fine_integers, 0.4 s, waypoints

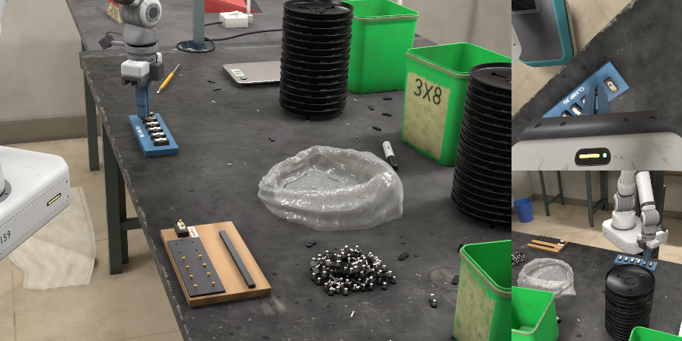R 216 418 804, 0 0 -100, -1 100 0, 4. Camera 919 -1003 1385, -27 87 -42, 95 31 3
21573,41828,80382,223,-31409,77,376

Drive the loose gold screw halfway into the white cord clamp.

21654,42093,80158,-6282,-30766,83,31
